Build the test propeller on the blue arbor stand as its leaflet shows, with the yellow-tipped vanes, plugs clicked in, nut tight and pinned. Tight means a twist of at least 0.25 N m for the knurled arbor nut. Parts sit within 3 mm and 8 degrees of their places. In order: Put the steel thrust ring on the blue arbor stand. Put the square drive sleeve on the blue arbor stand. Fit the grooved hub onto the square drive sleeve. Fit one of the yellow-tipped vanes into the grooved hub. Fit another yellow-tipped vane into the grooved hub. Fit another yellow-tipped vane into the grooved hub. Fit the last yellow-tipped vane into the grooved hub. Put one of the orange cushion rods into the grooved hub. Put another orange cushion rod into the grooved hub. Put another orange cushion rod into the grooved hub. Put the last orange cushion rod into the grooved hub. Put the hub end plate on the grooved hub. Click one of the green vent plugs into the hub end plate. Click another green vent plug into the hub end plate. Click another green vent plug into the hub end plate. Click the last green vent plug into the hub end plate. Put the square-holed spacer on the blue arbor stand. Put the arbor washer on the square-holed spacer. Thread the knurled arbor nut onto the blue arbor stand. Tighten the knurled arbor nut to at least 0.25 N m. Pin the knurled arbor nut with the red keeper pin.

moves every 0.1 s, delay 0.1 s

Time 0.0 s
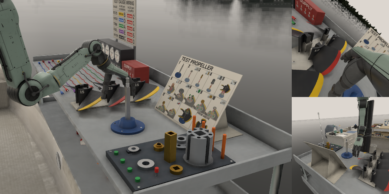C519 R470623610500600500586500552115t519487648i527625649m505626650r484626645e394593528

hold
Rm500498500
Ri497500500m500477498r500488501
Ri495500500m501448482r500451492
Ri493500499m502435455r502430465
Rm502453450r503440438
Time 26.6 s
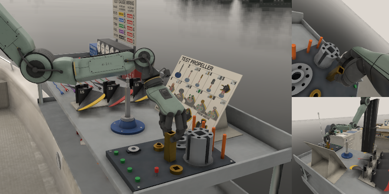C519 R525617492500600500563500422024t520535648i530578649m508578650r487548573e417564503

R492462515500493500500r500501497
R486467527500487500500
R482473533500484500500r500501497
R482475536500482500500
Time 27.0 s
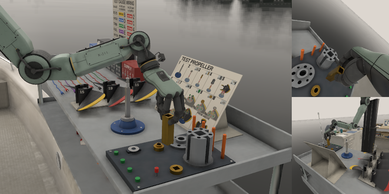C519 R522603498500600500571500429024t520535648i530579649m507578650r487550570e414566505

R482476535500482500500
R481477536500482501500r499501499
R481477536500482501500
R482477536500482501500
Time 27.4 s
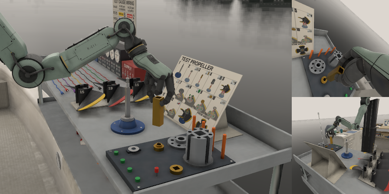C519 R514593514501600500587499451024t520535648i530579649m507578650r487551568e407569508

R482476536501482501500
R482476536501482500500
R481476535501482500500
R481476535500482501500
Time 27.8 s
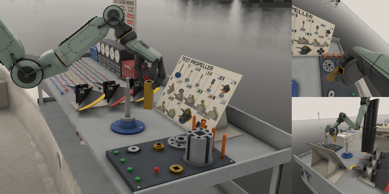C519 R506583529501600499597499476024t520535648i530578649m507578650r486551567e404571511

R482476536500482501500
R482477537501482501500
R482476536501482501500
R482475536501482500500
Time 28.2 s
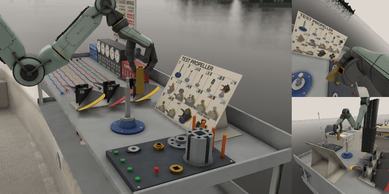C519 R497574545500600499600500503024t520535648i530578649m507578650r486551567e404570515

R481476536501482500500
R481477535500482501500
R483483533500483501500
R485494530501485500500
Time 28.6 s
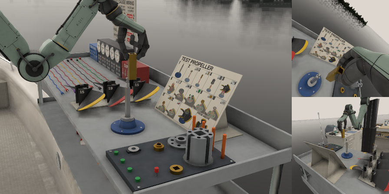C519 R489564560500600499596500530024t520535648i530578649m507578650r486551567e406567521

R490504520501490500500
R496509508
R500507501
R500503499t502531489m500484493
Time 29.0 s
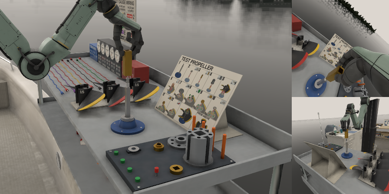C519 R485565569500600499590500544024t520535648i530578649m507578650r486551567e405567523

hold
hold
hold
hold
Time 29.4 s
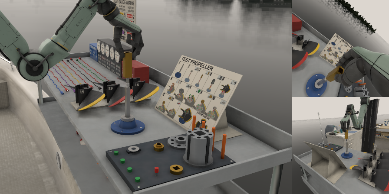C519 R485566569500600500590500544024t520535648i530578649m508578650r486551567e404568522

hold
hold
R499498499
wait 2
R500501500500499500500
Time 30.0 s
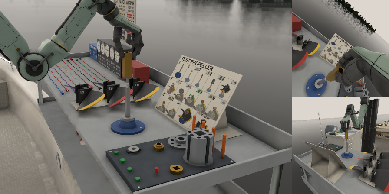C519 R485566569500600500590500544024t520535648i530578649m508578650r486551567e404568522

R500506500500499499500
R499512499500499499500
R499516499
R499517500
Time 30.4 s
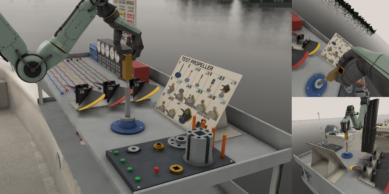C519 R485569569501600500589499545024t520535648i530578649m508578650r486551567e402569521

R499515500
R500511500
R500507499
R499504499
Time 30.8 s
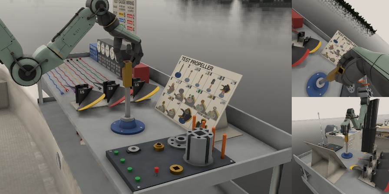C519 R485577569501600500589499545024t520535648i530578649m508578650r486551567e399572519

R499503500
hold
hold
hold
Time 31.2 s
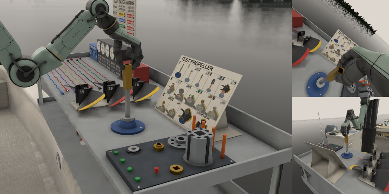C519 R485579569501600500589499545024t520535648i530578649m508578650r486551567e398572519

hold
hold
R500504499
R500511499
R499521500
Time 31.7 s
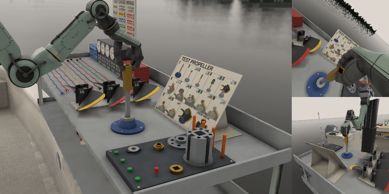C519 R485580569501600500589499545024t520535648i530578649m508578650r486551567e397572519

R499528500
R499532500
R500533499
R499534499
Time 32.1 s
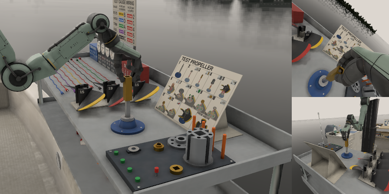C519 R485594569501600500589499545024t520535648i530578649m508578650r486551567e392575516

R499533500
R499528500
R500521499
R500513499
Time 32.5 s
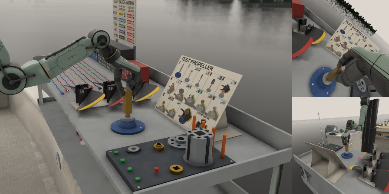C519 R485608569501600500589499545024t520535648i530578649m508578650r486551567e387577513

R499508500
hold
hold
R500500499t502523493i499489497m499487495
Rt500508498i500496499m500495498
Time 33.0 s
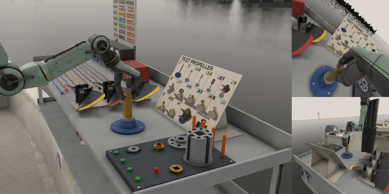C519 R485611569501600500589499545024t520535648i530578649m508578650r486551567e386578513

Rt500499500i500501500m500501500
hold
Ri500501500m500501500
Rt500499500
Rt500497500i500503500m500502500
Rt500492500i500507500m500506500r500499503
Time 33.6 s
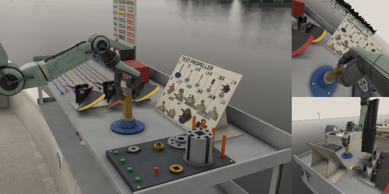C519 R485611569501600500589499545029t520533649i531581650m508581650r486551567e386578513

Rt500490500i500511500m500510499r500499506
Rt500489500i500512500m500511499r500499507
Rt500490500i500512500m500510500r500499507
Rt500489500i500511500m500510500r501499506
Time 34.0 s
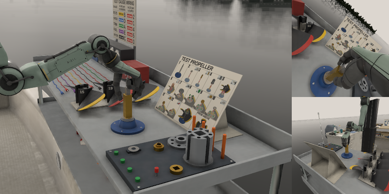C519 R485611569501600500589499545049t520523649i531591650m508590649r486550573e386578513

Rt500489500i500511500m500510500r501499505
Rt500488500i500511500m500511500
Rt500489500i500511500m500511500r500499501
Rt500489500i500511500m500511500
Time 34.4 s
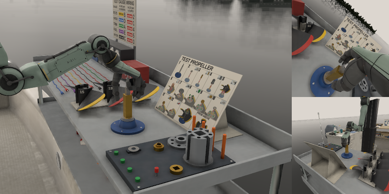C519 R485611569501600500589499545076t520510649i531606650m508603650r487549579e386578513

Rt500489500i500510500m500510500
Ri500505500
Ri500501500
Ri500498500
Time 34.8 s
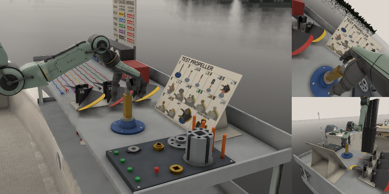C519 R485611569501600500589499545102t519496649i531619650m509615650r487548579e386578513

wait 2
R500498500
R500493500
R500486500
R500476500
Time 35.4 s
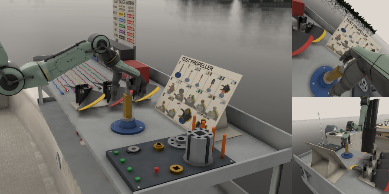C519 R485610569501600500589499545102t519495649i531617650m509616650r487548579e386578513

R500466500
R500459500
R501458500
R503459496500501501500
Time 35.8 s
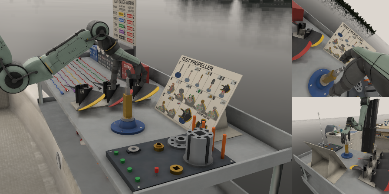C519 R485596569502600500589498545102t519495649i531617650m509616650r487548579e390576515

R509463490500502501500
R519480477499504500500
R529500466499507500500
R533510461500508501500
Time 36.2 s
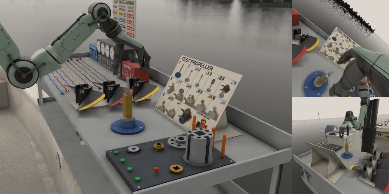C519 R489581564502600500591499542102t520495649i531617650m509616650r487548579e398573517

R533511460500508501500
R533511460500508500500
R533511460500508499500
R532512460500508499500
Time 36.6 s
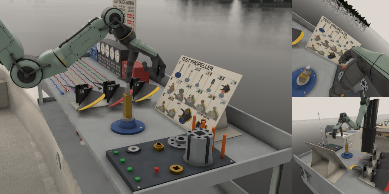C519 R504586546500600500595500530102t520495649i531617650m509616650r487548579e404570511

R533512461500508499500
R533512461499508499500
R533511460499508499500
R533511460500508499500
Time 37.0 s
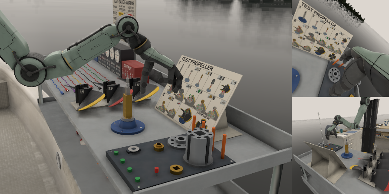C519 R518591529500600500598500519102t520495649i531617650m509616650r487548579e411567506

R533511461500508499500
R532511461499508499500
R533512460499508499500
R533512460500508499500
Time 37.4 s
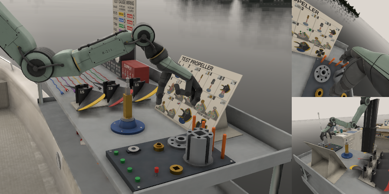C519 R532596512499600500600501507102t520495649i531617650m509616650r487548579e420561500

R532512462500508499500
R527518468500507499500
R521525475499505498500
R511529487
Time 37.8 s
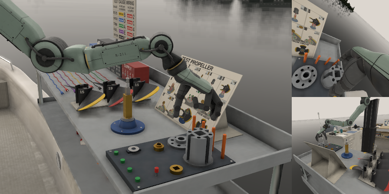C519 R546603495498600501600502496102t520495649i531617650m509616650r487548579e431552494

R503528497
R500523501
R500517501
R500511501
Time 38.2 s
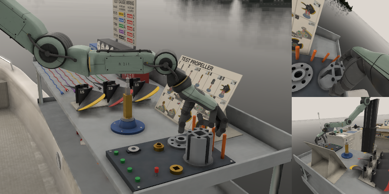C519 R549614492500600500600500494102t520495649i531617650m509616650r487548579e433549493

R500508501
R500505500
hold
hold
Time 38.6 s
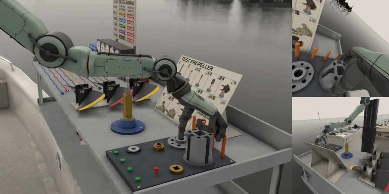C519 R549618492500600500600500494102t520495649i531617650m509616650r487548579e433548493

hold
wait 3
R500500501
hold
hold
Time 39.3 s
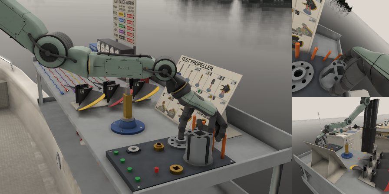C519 R549618492500600500600500494102t520495649i531617650m509616650r487548579e433549493

R500500500
hold
Rt500501500i500498500m500498500
Rt500504500i500495500m500495500
Rt500504500i500495500
Rt500504500i500495500m500495500
Rt500504500i500494500m500495500
Rt500504500i500494500m500495500
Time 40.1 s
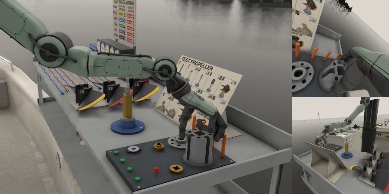C519 R549618492500600500600500494093t520499649i531611650m508611650r487548579e433549493

Rt500504500i500495500m500495500
Rt500503500i500499500m499500500
Rt500503500i500501500m500501500
Rt500499500i500498500m500499500
Rt500515500i499489500m500491499r500500498
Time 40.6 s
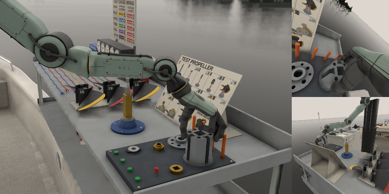C519 R549618492500600500600500494085t520504649i531608650m508608650r487548579e433548493

Rt501533498i499481500m500482498r500500496
R500499500t503545493i498475499m499477496
R499494500t503545493r500500496
R499486500t503546492i498475498m500477496r500500497
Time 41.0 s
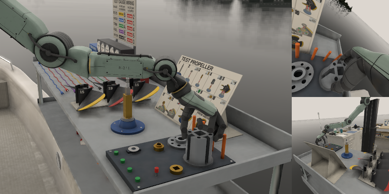C519 R549618492500600500600500494080t520507649i531605650m508605650r487548576e433548493

R498472502r500500497
R496459506r500501497
R488456516
R480461525500501500500r500501497
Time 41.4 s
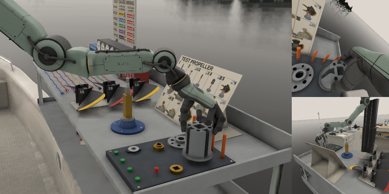C519 R548610493500600500600500494079t520507649i532605650m508605650r487548572e431551494

R475466531
R472468535r500501497
R471468536
R471468536
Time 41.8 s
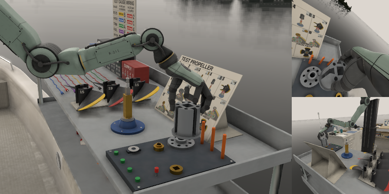C519 R538596505501600499600499493079t520507649i532605650m508605650r487550569e423559500

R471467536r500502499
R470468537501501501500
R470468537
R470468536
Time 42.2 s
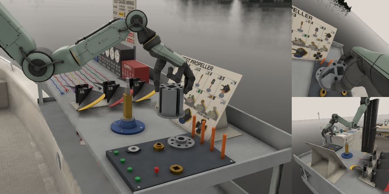C519 R525585521500600500600500492079t520507649i532605650m508605650r487552567e416563507

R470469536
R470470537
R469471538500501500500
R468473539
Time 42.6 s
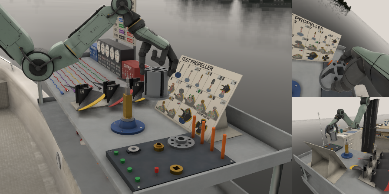C519 R512573537500600500600500492079t520507649i532605650m508605650r487552567e413565514

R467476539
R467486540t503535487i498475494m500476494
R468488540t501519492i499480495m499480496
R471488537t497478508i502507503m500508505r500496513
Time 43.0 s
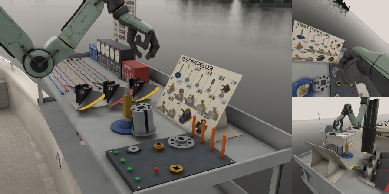C519 R497564554502600500600499491006t523554641i529577647m508580645r487552567e409565523

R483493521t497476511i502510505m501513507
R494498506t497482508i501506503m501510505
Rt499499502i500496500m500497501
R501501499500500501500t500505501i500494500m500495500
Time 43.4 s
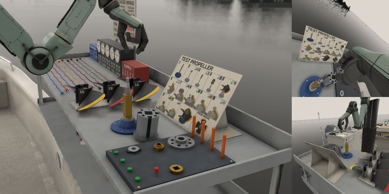C519 R489560563501600500600499491026t520537648i531580650m508583650r487548579e407564529

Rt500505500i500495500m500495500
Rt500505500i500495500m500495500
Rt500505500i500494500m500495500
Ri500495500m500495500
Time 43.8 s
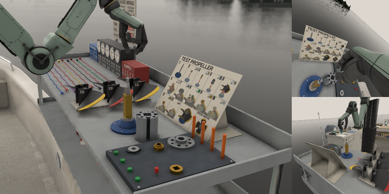C519 R490561563500600500600500490013t520543649i531573650m508577650r487548580e407564529

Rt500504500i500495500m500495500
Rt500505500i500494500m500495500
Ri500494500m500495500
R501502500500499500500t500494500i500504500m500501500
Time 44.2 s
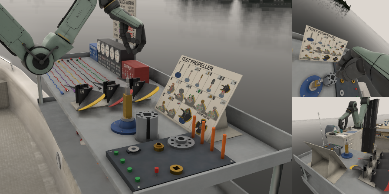C519 R490561563500600500600500491002t520548649i531567650m508570650r487548580e407564529

R502507498500496500500t500489500i500509500m500506500
R504512495500493500500t500486500i500514500m500509500
R505514493500491500500t500487500i500512500m500510500
R506516493500490500500t500488500i500512500m500511500
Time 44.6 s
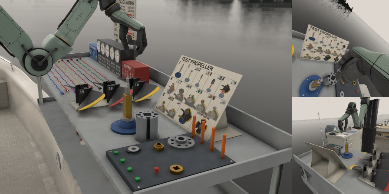C519 R490564562500600500600500496015t520540649i531573650m508574650r487548580e406565527

R506517493501490500500t500488500i500511500m500511500
R505517493501490500500t500488500i500511500m500511500
R505516493500490499500t500488500i500511500m500511500
R506516493500490499500t500488500i500511500m500511500
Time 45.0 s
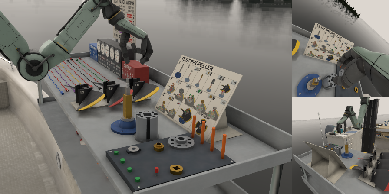C519 R493571559500600500599500512044t520525649i531588650m508588650r487548580e404568521

R506517493501491500500t500489500i500511500m500511500
R506518494501491500500t500489500i500511500m500511500
R506517494500490500500t500489500i500511500m500511500
R505516493500490500500t500488500i500511500m500511500
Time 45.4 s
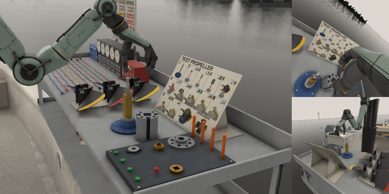C519 R496579556500600500596500526072t519511649i531602650m508602650r487548580e403570517

R505516493500490499500t500488500i500511500m500511500
R506517493500490499500m500508500
R506517493501490500500
R506516493501490500500
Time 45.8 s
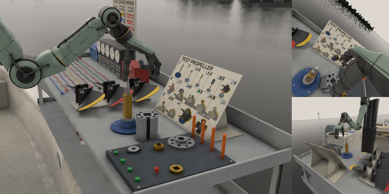C519 R498586554500600499591500542100t519497649i531616650m508615650r487548580e402571513

R506516493500490500500
R505517493500491500500
R506517494500491500500
R506517493500490500500
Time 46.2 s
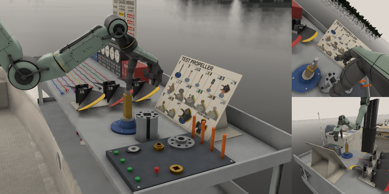C519 R501593551500600500584500555102t519496649i531616650m508616650r487548580e403572510

R506516493500490499500
R505517493501490500500
R505517494501490500500
R506520493500491500500
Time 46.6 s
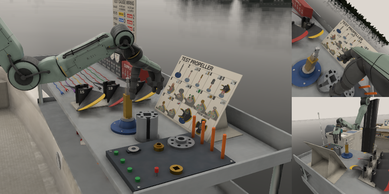C519 R503601548500600500574500567102t519496649i531616650m508616650r487548580e404571507

R505525494500491500500
R504529495500493499500
R502531497
R500528499500499500500
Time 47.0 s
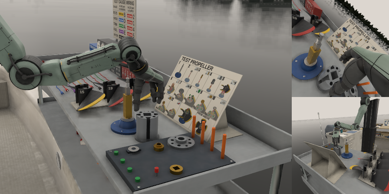C519 R506612545500600500564500576102t519496649i531616650m508616650r487548580e406570505

R500522500
R500516500
R500511500
R500506500
